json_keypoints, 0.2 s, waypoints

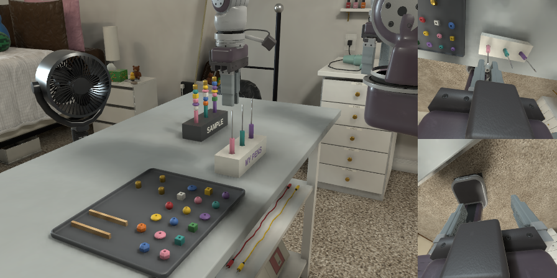R 313 -270 997, 0 0 -100, 0 -100 0, 94. L 453 168 965, -1 0 -100, 31 -95 0, 14. Base. Camera -163 826 1206, 68 -65 -35, -69 -72 -1
{"right": {"points": [313.5, -270.5, 1117.0, 313.2, -213.4, 997.1, 313.2, -327.4, 997.0]}, "left": {"points": [454.5, 168.4, 1085.4, 458.5, 152.1, 965.3, 448.0, 184.9, 965.5]}, "base": [0.0, 0.0, 0.000]}

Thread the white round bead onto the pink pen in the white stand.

{"left": {"points": [451.8, 167.0, 1081.4, 456.8, 151.7, 961.4, 446.9, 182.4, 961.4]}, "base": [-0.1, -0.2, 0.000]}
